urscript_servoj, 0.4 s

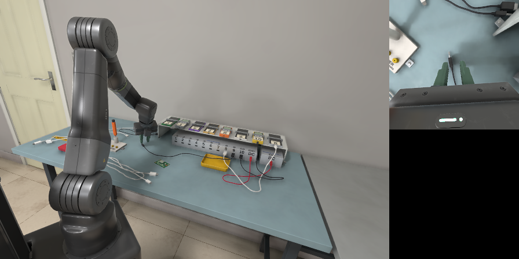R joints -49 29 97 21 36 -49, 392 356 39, 6 38 -92, 99 -14 0, 24. Torso joints 339. Base. Camera 44 -508 505, 57 72 -40, 80 -60 5
servoj([-0.8469, 0.5127, 1.6950, 0.3688, 0.6259, -0.8501])
rq_move(200)
set_torso([0.339])
set_base([0.000, 0.000, 0.0000])

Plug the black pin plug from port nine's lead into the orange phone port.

servoj([-0.8522, 0.5599, 1.6959, 0.4223, 0.6040, -0.9704])
set_base([0.000, 0.000, 0.0004])
